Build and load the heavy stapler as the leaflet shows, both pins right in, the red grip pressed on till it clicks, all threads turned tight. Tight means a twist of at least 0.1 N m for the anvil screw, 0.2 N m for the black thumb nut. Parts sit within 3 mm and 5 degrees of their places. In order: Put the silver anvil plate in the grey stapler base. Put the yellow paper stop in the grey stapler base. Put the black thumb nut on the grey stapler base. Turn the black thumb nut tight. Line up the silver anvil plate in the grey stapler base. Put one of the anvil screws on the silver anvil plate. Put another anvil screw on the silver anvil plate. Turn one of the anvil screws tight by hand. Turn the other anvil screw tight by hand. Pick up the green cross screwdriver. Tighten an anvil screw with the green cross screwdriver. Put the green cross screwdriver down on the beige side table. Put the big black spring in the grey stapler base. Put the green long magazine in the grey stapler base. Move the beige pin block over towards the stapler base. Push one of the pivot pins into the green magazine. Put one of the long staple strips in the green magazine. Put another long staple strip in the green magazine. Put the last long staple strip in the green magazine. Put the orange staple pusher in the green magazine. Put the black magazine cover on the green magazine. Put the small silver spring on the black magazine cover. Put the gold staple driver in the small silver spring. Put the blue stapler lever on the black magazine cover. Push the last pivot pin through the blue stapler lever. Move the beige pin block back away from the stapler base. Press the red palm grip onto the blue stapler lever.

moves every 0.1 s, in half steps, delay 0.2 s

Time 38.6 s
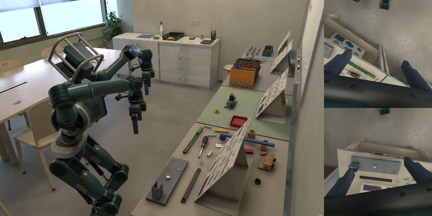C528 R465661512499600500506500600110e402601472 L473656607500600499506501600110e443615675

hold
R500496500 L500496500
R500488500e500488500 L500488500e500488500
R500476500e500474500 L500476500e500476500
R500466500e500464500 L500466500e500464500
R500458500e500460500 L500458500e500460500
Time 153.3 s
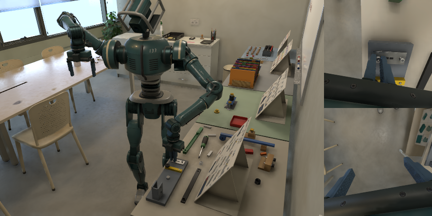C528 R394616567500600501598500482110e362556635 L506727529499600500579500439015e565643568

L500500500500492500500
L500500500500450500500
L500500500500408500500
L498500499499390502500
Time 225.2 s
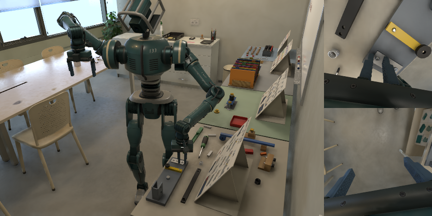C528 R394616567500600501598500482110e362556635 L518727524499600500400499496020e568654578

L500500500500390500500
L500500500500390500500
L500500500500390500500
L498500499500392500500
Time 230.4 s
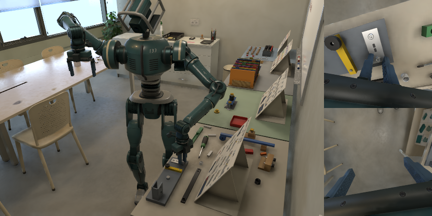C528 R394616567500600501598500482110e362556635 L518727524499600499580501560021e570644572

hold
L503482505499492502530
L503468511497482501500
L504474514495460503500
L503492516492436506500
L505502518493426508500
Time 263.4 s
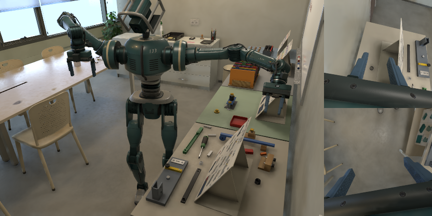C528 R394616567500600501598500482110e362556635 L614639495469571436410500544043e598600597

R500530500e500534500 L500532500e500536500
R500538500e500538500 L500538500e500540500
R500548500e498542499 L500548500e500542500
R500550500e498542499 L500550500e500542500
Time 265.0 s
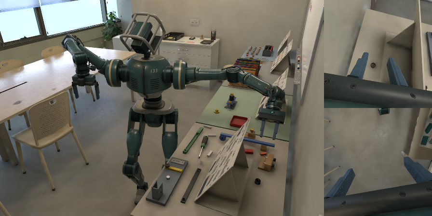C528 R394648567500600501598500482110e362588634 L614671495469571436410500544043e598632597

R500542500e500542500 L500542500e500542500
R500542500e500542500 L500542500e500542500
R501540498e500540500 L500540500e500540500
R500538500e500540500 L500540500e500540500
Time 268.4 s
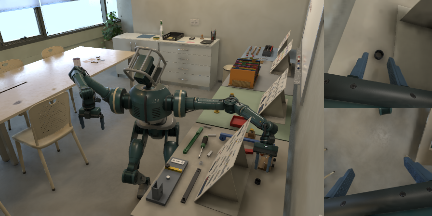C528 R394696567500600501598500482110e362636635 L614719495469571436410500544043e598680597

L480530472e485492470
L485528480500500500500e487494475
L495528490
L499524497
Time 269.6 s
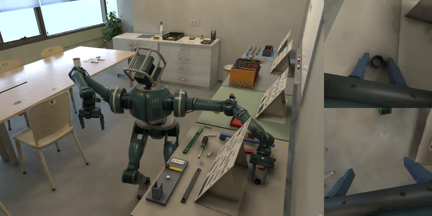C528 R394696567500600501598500482110e362636635 L609730488469571437410500544036e594680590

hold
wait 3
L504484506
L510468514
L517460525
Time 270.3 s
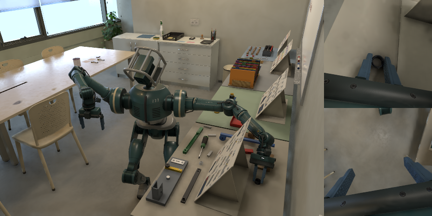C528 R394696567500600501598500482110e362636635 L609730488469571437410500544026e594680590

L524458535
L530452543
L533452548
L528460543
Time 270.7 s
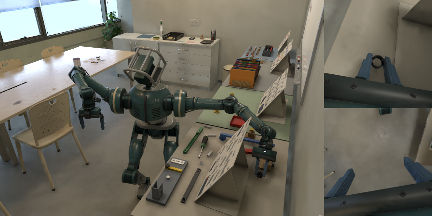C528 R394696567500600501598500482110e362636635 L612722493469571436410500544026e597678595

L521472532
L510486516
hold
hold
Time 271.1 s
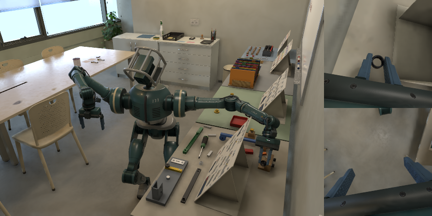C528 R394696567500600501598500482110e362636635 L618714501469571436410500544026e600680603

hold
R500496500 L500496500
R500488500e500490500 L500488500e500484500
R500480500e498480499 L500480500e500474500
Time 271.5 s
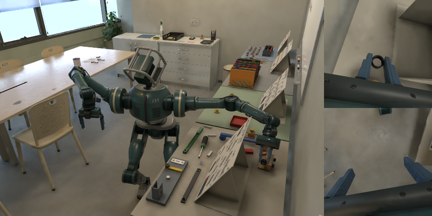C528 R394696567500600501598500482110e362636635 L618713502469571437410500544026e600680603

R500474500e498472499 L500472500e500470500
R500468500e500466500 L500468500e500468500
R500460500e500460500 L500462500e500462500
R500454500e502456501 L500454500e500456500
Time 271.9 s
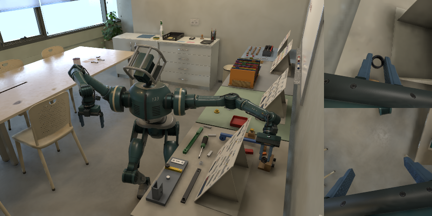C528 R394692567500600501598500482110e362632635 L618709502469571437410500544026e600675603

R500448500e502456501 L500448500e498452499
R500452500e502458501 L500450500e498454499
R500458500e500460500 L500458500e500460500
R500462500e500460500 L500462500e500462500
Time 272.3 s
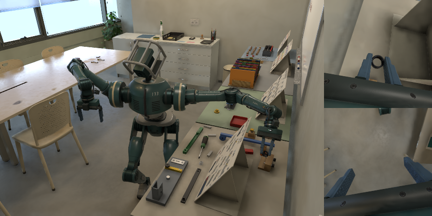C528 R394681567500600501598500482110e362623635 L618699502469571437410500544026e600666603

R500460500e500460500 L500460500e500460500
R500458500e500460500 L500458500e500460500
R500460500e500460500 L500460500e500460500
R500460500e500460500 L502460501e500460500
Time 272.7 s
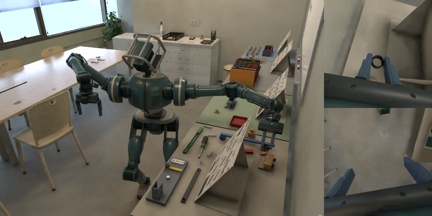C528 R394672567500600501598500482110e362614635 L618690502469571437410500544026e600657603

R500462500e500460500 L500460500e500460500
R500462500e500460500 L500462500e500460500
R500460500e500460500 L500460500e500460500
R501460498e500460500 L500460500e500460500
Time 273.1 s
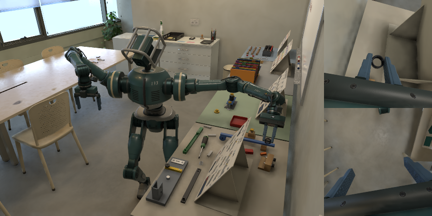C528 R394664567500600501598500482110e362605635 L618682502469571437410500544026e600648603

R500462500e500460500 L500460500e500462500
R500462500e500460500 L500462500e500462500
R500458500e500460500 L500460500e500460500
R500460500e500460500 L500460500e500460500
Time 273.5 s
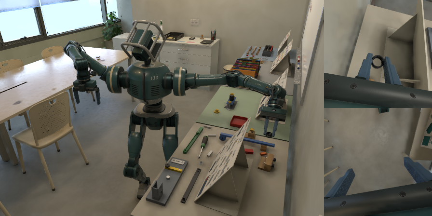C528 R394654567500600501598500482110e362596635 L618672502469571437410500544026e600639603

R500462500e498460499 L500462500e500460500
R500460500e498460499 L500460500e500458500
R500458500e500458500 L500458500e500458500
R500458500e500458500 L500458500e500458500
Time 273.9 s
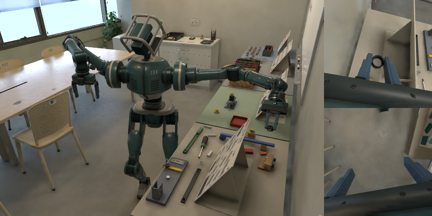C528 R394646567500600501598500482110e362587635 L618663502469571437410500544026e600630603

R500460500e500458500 L500460500e500458500
R500458500e500458500 L500458500e500458500
R500458500e500458500 L500456500e500458500
R500458500e500458500 L500456500e500458500
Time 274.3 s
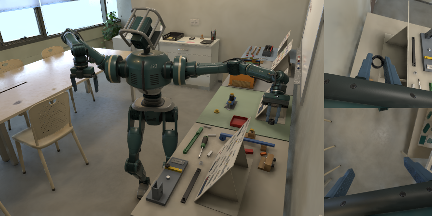C528 R394636567500600501598500482110e362578635 L618654502469571437410500544026e600621603

R500458500e500458500 L500458500e500458500
R500460500e500458500 L500460500e500458500
R500458500e500458500 L500458500e500458500
R500460500e500458500 L500460500e500460500
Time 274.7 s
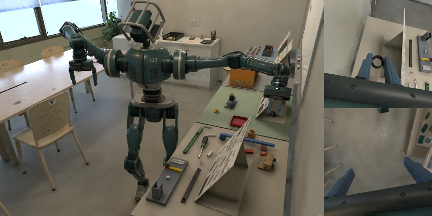C528 R394627567500600501598500482110e362568635 L618644502469571437410500544026e600611603

R500466500e498460499 L500466500e500462500
R500476500e498466499 L500474500e502468501
R500482500e498476499 L500482500e500478500
R500490500 L500490500e500488500
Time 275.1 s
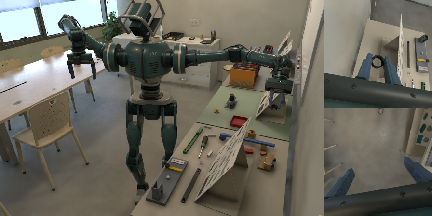C528 R394618567500600501598500482110e362559635 L618636502469571437410500544026e600602603

hold
R500498500
hold
hold
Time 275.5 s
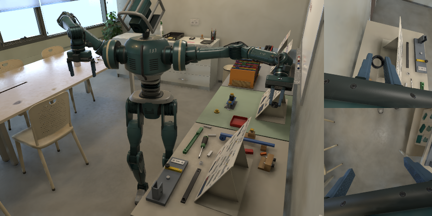C528 R394616567500600501598500482110e362556634 L618633502469571437410500544026e600599603

hold
L476514509503506499500
L449530521503514499500
L423544530503522499500
L404554536503528497500
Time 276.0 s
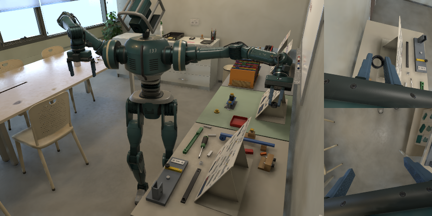C528 R394616567500600501598500482110e362556634 L616634503468572438411500546026e601601604

L395560539503530497500
L392560541503530499500e500570525
L393560543503530499500e499548523
L393562543503530499500
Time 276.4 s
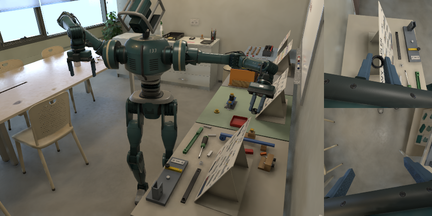C528 R394616567500600501598500482110e362556634 L600644509460573445420501560026e603617612

L394562541502532501500
L396560542502532501500
L396560542501530503500
L396560542501530503500
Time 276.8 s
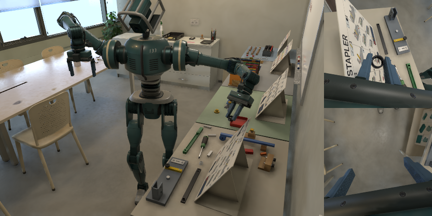C528 R394616567500600501598500482110e362556634 L573659519449575458438501578026e603627616

L398560534499532504500
L405558528499530504500e490520474
L411556515499530504500e477560467
L412556505498530506500
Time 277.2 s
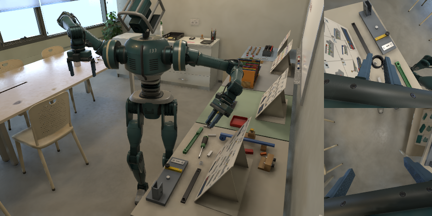C528 R394616567500600501598500482110e362556634 L552671526441575470455500589026e602627615

L415560491498524506500
L412566473497512501500
L414568455498504499500
L422566437
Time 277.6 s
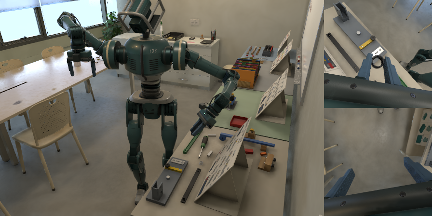C528 R394616567500600501598500482110e362556635 L529686528432572484478500598026e595643607

L431566421
L438564412
L445560411
L449560410
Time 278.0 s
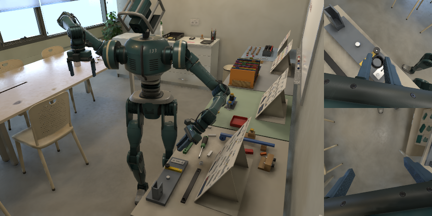C528 R394616567500600501598500482110e362556635 L511701515431571486481501598026e578658592

L459558426
L478554457
L497544482
hold
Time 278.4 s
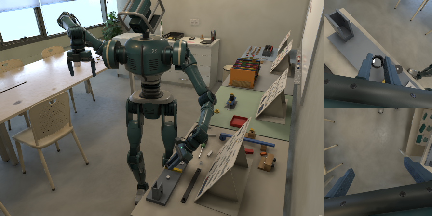C528 R394616567500600501598500482110e362556635 L499714497431571487482500598026e556661576

L505506497
L503502499500498500500
hold
L500502500
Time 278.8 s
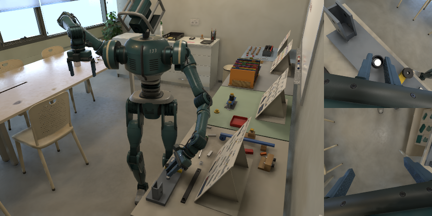C528 R394616567500600501598500482110e362556635 L498719495432572486480501598026e551661574

L499506502
L497508503
L495510503
L496512501
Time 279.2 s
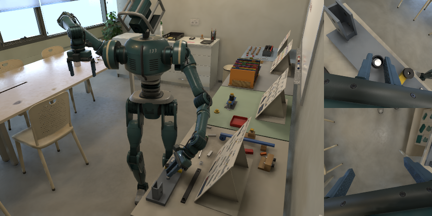C528 R394616567500600501598500482110e362556635 L498720495432572485480501598026e551661574

L497510501
L497508501500502500500
L499510502
L500510500
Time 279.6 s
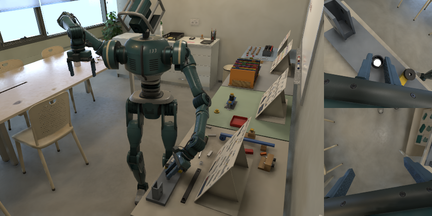C528 R394616567500600501598500482110e362556635 L497722495432572485480501598026e550662574

L500510500
L500508500
L500508500
L501510498
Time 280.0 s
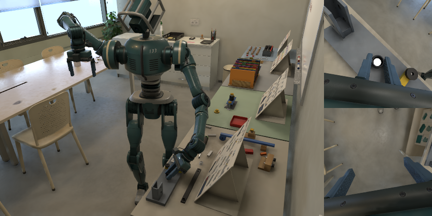C528 R394616567500600501598500482110e362556635 L497724496432572486481501598026e548662574

L501510498
L500506500
L500500500
hold
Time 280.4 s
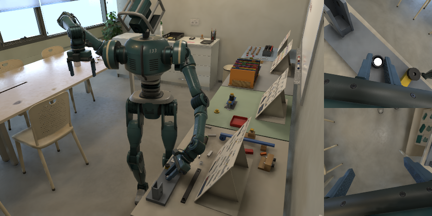C528 R394616567500600501598500482110e362556635 L497726496431571486481501598026e547662573

hold
hold
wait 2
L500500500500500500510
hold
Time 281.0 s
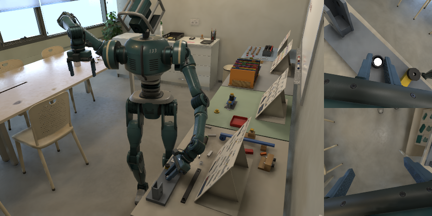C528 R394616567500600501598500482110e362556635 L497726496432572486481501598026e547662573

hold
hold
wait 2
L503474505503498499503
L506448513505496497500
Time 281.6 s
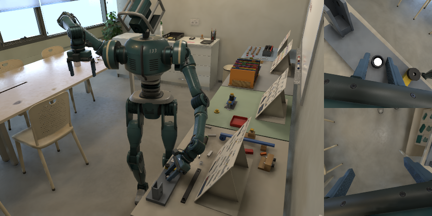C528 R394616567500600501598500482110e362556635 L497726496432572486481501598036e547662573

L519442540512492489500
L532446569521488482500
L544460592526482479500
L549480607531478474500
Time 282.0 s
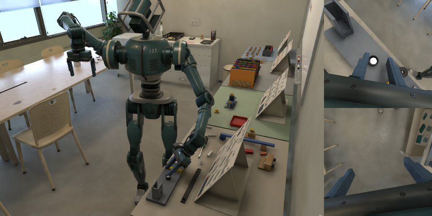C528 R394616567500600501598500482110e362556635 L499717500435575487477497597039e557662577

L555494615533474471500e571480548
L557498615531472468500
L557502615530472468500
L557502615526472466500
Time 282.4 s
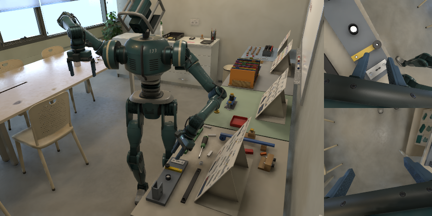C528 R394616567500600501598500482110e362556635 L509711522452588495459483590039e575657588

L559504616524470466500
L560506614523468463500
L560508614521468463500
L560510614519468462500
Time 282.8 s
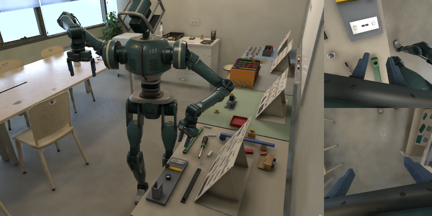C528 R394616567500600501598500482110e362556635 L522711547475597505436480574039e588650598

L556522607514470464500
L549538596511474468500
L533546566507482477500
L517546531504492489500
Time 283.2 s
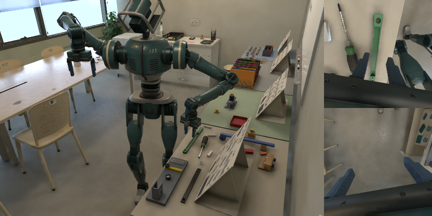C528 R394616567500600501598500482110e362556635 L534714572500599515416492554039e595643605

L505532510
L501512503501498498500
L500502500
hold
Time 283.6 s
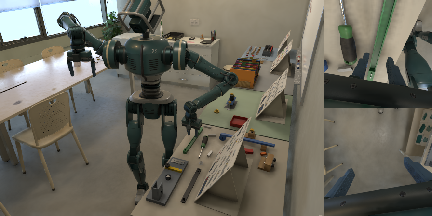C528 R394616567500600501598500482110e362556635 L539723581509598519412500547039e594645608

L500500500
L509510511499500502500
L517524525501500503500
L519530527501500503500
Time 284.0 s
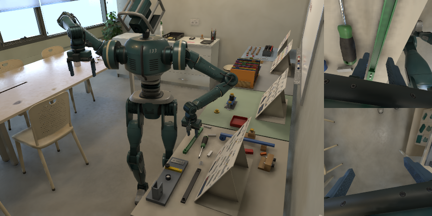C528 R394616567500600501598500482110e362556635 L538723581510598519411500546039e594646608

L514530521
L507530511499500502500
L501528503
L500518500
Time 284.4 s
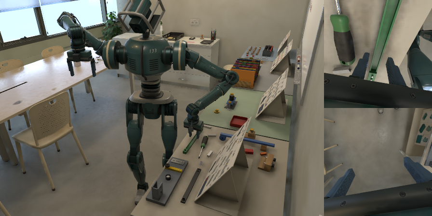C528 R394616567500600501598500482110e362556635 L542729586508598519411498546039e596643611

hold
hold
L499504502500500500473
hold
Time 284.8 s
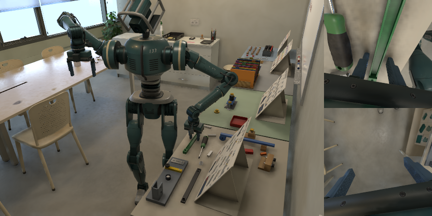C528 R394616567500600501598500482110e362556635 L542733587508598519411498546039e595645611

hold
hold
hold
hold
